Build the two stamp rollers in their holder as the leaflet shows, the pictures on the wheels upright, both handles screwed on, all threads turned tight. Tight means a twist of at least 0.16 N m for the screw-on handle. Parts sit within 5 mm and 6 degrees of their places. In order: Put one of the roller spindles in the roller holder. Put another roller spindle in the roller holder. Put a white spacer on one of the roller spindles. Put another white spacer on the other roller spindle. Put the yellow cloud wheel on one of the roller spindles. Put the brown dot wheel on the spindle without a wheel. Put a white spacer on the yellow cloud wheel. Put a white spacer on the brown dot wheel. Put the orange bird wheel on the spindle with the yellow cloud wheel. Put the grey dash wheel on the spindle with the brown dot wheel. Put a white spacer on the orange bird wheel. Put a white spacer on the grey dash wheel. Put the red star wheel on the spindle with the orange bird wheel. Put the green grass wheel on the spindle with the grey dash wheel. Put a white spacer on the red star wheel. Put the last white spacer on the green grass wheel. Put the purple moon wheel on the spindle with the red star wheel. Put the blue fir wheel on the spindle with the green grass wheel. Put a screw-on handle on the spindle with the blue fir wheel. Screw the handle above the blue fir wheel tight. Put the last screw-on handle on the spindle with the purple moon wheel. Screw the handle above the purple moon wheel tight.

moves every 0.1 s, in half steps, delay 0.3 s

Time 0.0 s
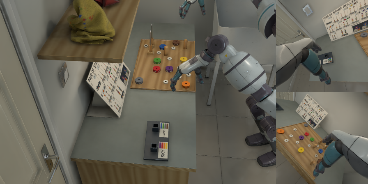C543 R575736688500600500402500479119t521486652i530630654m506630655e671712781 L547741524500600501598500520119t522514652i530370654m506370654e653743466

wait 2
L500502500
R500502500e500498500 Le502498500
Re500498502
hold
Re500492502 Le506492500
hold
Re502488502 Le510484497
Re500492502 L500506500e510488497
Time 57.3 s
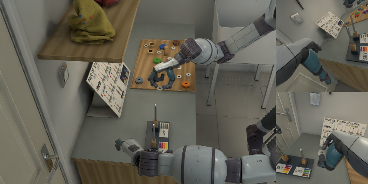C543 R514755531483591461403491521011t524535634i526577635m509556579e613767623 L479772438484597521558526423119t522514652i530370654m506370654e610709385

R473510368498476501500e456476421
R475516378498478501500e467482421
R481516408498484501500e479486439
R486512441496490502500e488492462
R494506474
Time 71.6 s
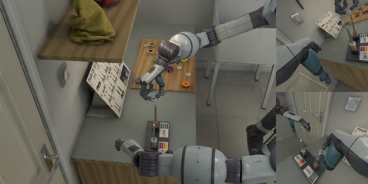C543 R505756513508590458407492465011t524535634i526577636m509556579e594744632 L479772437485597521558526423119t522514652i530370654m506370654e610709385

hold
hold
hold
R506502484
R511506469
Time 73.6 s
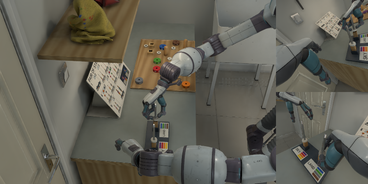C543 R508785508508590457407491465011t524535634i526577636m509556579e602756628 L480772438484597521558526423119t522514652i530370654m506370654e610709385

hold
Rt500503499i501497499
Rt499500500i500499500
Rt500499500i500501500
hold
Rt500498500i500502500
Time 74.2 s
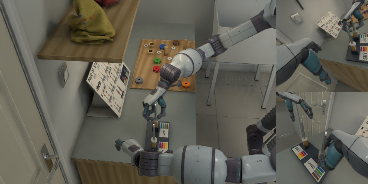C543 R508787508508590457407491465011t524535634i526577636m509556579e603757627 L480772438484597521558526423119t522514652i530370654m506370654e610709385

Rt500497500i499505500m500499504
Rt500494501i499508500m500500507
Rt500492500i499510499m500501509
Rt500490503i499511500m500500508
Rt497491506i498510505m500499506
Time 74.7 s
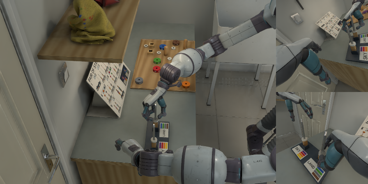C543 R508787508508590457407491465015t524532634i526581636m509555581e603757627 L479772438484597521558526423119t522514652i530370654m506370654e610709385

Rt498495505m500499505
hold
hold
hold
hold
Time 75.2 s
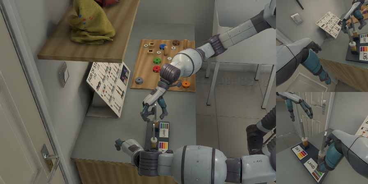C543 R508787508508590457407491465034t522520639i523595640m509554592e603757627 L480772438484597521558526423119t522514652i530370654m506370654e610709385

Rt501500499
R500488504
R498466512t501500500
R504448535500504500500
R517446571500512500500
R532466604501522497500
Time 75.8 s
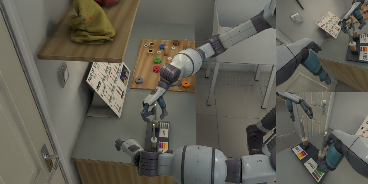C543 R508786508508590457407491465034t523520639i523596640m509555593e603757628 L480772438484597521558526423119t522514652i530370654m506370654e610709385

R543490619501528497500e569510588
R550508624501532497500e584512588
R552514626501534497500e591512583
R553514623501534497500e595510577
R553516623503534497500e595504573
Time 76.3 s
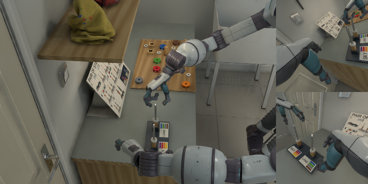C543 R512776527502590457403492478034t523520639i523596640m509555593e611756642 L479772438484597521558526423119t522514652i530370654m506370654e610709385

R552516624504534498500e596498570
R552514624502534499500e595492567
R553518623501532497500e596488564
R552518624503532497500e595480562
R552516624503534497500e592472559
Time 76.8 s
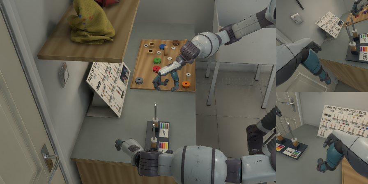C543 R525779559490590458401493508034t523520639i523596640m509555593e635758662 L479771437484597521558526423119t522514652i530370654m506370654e610709385

R552516624503534497500e591468557
R552516624501534497500e590464554
R552514624501534497500e586456551
R552516624503534497500e583450548
R552518624504536498500e579446545
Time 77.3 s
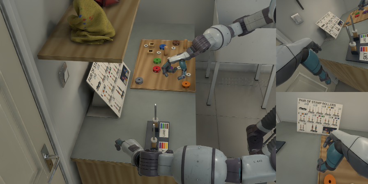C543 R538783590480591463407494536034t523520639i523596640m509555593e659752678 L480772438484597521558526423119t522514652i530370654m506370654e610709385

R552518624504536498500
R552518624503534497500
R550514624503534497500
R552516624503534497500e557424537
R550516620503534497500e548420536
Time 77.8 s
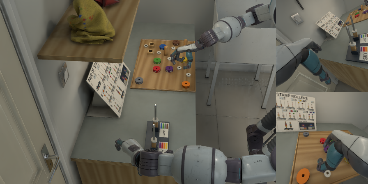C543 R550787622471591472422495562034t523520639i523596640m509555593e680739690 L480772438484597521558526423119t522514652i530370654m506370654e610709385

R546514615503532497500e537422532
R538514597501528497500e529438523
R528510568502520499500e517456515
R516506539502512499500
hold
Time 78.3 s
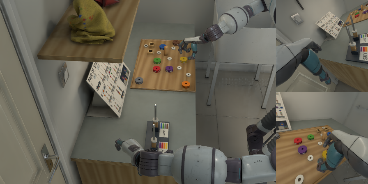C543 R562790653466592481443495582034t523520639i523596640m509555593e694720699 L480772438484597521558526423119t522514652i530370654m506370654e610709385

hold
hold
R501502502
hold
hold
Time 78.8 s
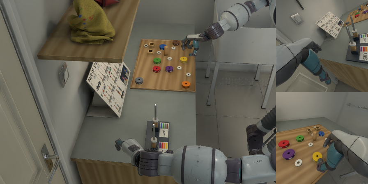C543 R566791662465592485451495587034t523520639i523596640m509555593e696714702 L479772437484597521558526423119t522514652i530370654m506370654e610709385

hold
R490518496
R481536491
R478550488
R481550491
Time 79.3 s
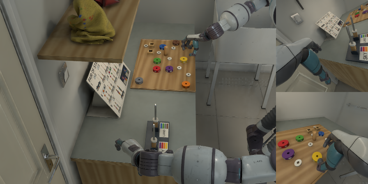C543 R566791663465593486451495587034t523520639i523596640m509555593e696714702 L480772438484597521558526423119t522514652i530370654m506370654e610709385

R489544494
R497532497e497522488
R500516500
hold
hold
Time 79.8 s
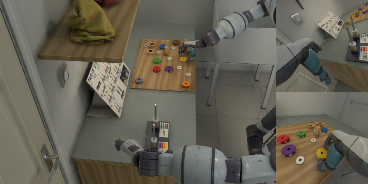C543 R562803660465593485451495587034t523520639i523596640m509555593e695729695 L479772438485597521558526423119t522514652i530370654m506370654e610709385

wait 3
Rt501503494i501497495
Rt501505494i501495495
hold
Rt500503498i501496498
Rt500502499i501497499
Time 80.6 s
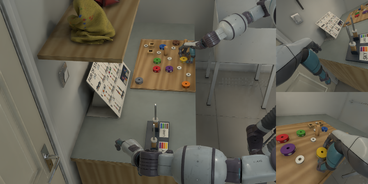C543 R562804660465593485451495587031t524522637i524593638m509555593e695729695 L480772438484597521558526423119t522514652i530370654m506370654e610709385

Ri501495500
Rt500499502i500499500
R500502500t500501502i500497499m500500498
Rm500500496
Rt500505498i500495499
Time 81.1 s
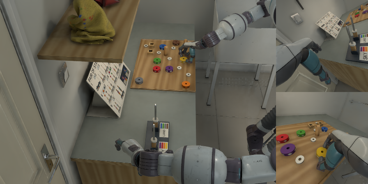C543 R562804660465593485451495587025t524526633i525589635m509555593e695729695 L480772438484597521558526423119t522514652i530370654m506370654e610709385

Rm500500496
Ri501495499m500500497
Rt501505498m500500497
Ri501494499m500500497
R500494500
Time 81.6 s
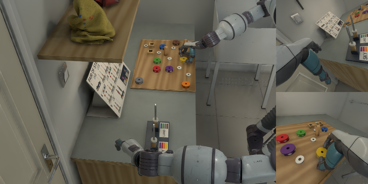C543 R562804660465593486451495587025t524526634i525588635m509555588e695729695 L480772438484597521558526423119t522514652i530370654m506370654e610709385

R498480501t501506498i501493498m500500497
R495458493
R492436482500496500500t500507498i501491497m500500497
R484432450500490500500
R471440415500480500500t500508498i501490497m500501497e459522491
R460452384499474498500e446550479
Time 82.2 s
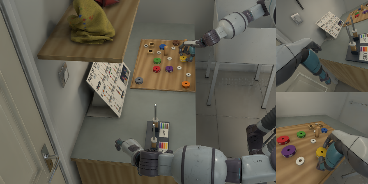C543 R562800660465592485451495587025t524527634i525589636m509555583e695728696 L479772438484597521558526423119t522514652i530370654m506370654e610709385

R456456373500472500500e436562470
R457458371500472500500e430568462
R457460371500472500500e424566458
R455458371500470500500
R456460373498470501500
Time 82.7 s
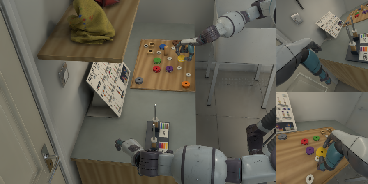C543 R554786638468593480437495578025t523527634i525588636m509556580e685734693 L480772438484597521558526423119t522514652i530370654m506370654e610709385

R456460373498472501500e409552447
R456460373498472501500t501509497i501491497m500500499e403544443
R455460371498472501500e398538438
R455460371497472499500e399532434
R456460373500472500500e395524431
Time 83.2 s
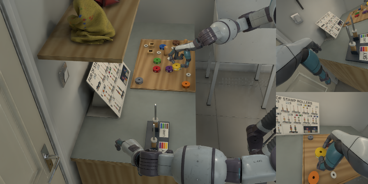C543 R544776605474593473420495560023t524527634i525587636m509556580e663750680 L480772438485597521558526423119t522514652i530370654m506370654e610709385

R458460372500470500500e396516428
R458460372498472501500e399510425
R455458371498472501500e400504422
R455458371498472501500e402498420
R455462371498472501500e405492418
